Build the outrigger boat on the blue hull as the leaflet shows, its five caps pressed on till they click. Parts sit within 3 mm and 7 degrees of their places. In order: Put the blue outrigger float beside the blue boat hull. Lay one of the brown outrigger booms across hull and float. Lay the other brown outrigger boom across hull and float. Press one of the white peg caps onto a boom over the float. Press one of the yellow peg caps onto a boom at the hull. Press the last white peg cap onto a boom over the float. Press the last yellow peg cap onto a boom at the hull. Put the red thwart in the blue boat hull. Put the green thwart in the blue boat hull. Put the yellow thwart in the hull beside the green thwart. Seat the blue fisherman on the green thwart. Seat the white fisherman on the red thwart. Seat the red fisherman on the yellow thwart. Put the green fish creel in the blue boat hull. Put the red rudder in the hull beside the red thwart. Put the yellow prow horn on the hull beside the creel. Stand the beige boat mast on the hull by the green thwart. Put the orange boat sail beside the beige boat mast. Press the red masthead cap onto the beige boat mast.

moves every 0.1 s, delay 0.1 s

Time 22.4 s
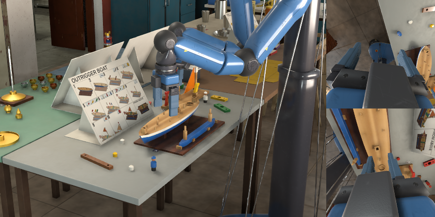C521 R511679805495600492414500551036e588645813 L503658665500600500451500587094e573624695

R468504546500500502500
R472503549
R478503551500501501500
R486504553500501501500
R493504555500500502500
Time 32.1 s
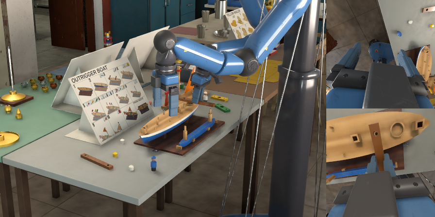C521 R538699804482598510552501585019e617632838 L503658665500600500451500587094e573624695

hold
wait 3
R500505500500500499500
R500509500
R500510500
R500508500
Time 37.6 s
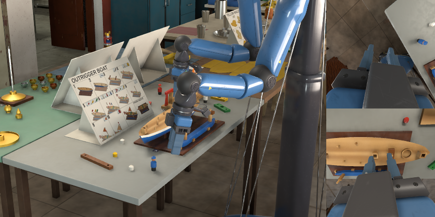C521 R520693809492600503541500591032e605645817 L504686650480598496482500598036e582638693

B502514427
B502515424
B502515421
B502516421
B502516422
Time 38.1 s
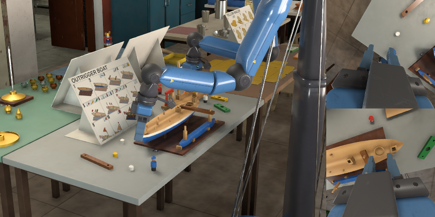C521 R537693828493600506566500576032e621645811 L475686681480598503512500599036e562638699

B502516423
B502515425
B502514428
B502513434
B502512439
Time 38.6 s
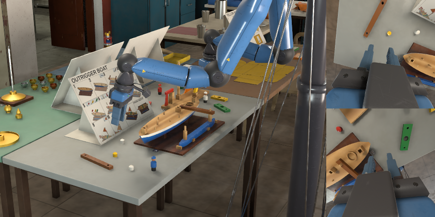C521 R558693841495600507584500554032e633645801 L456686718481598508540500592036e545638710

B502510446
B501509453
B501508461
B500506469
B500504479
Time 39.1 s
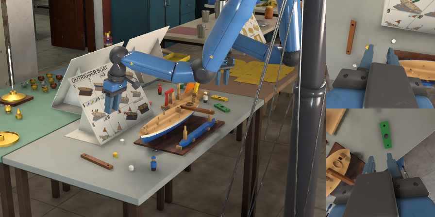C521 R572693846497600508593500537032e639645794 L450686744483598511556500583036e537638719

B500503488
hold
hold
hold
hold
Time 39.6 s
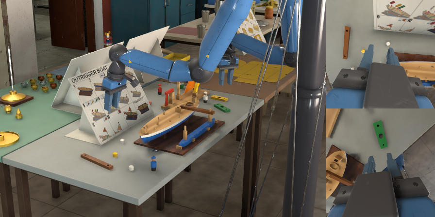C521 R575693846497600508594500534032e640645793 L450686748483598512558500581036e536638720

L498506492501501501500
L495512482501501502500
L492518474502502503500
L489523468503503504500
L488526464504503505500
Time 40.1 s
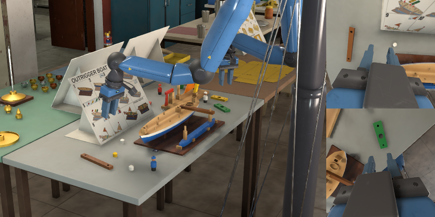C521 R575693846497600508594500534032e640645793 L446694738480597516561500579036e537639716

L488526463504503505500
L488527462503503506500
L488526463503503506500
L490524466503503505500
L491520471503502504500
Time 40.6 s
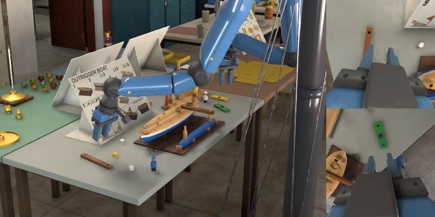C521 R575693846497600508594500534032e640645793 L439709718472593524566500575036e534638708

L493516477502502503500
L495511483501501502500
L498506491
L499501497
hold
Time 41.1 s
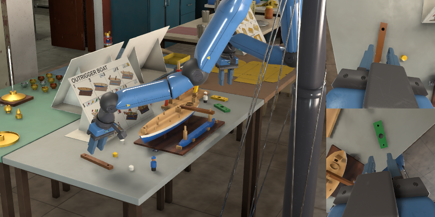C521 R575693846497600508594500534032e640645793 L437714710470591527567500574036e530636704

hold
hold
L499512501
L498524502
L498525501
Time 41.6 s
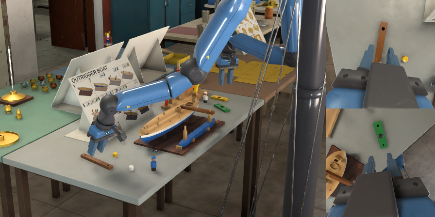C521 R575693846497600508594500534032e640645793 L437720710470591527567500574036e527634704

L499520500500501500500
L500511500
hold
hold
L501499500500500500473
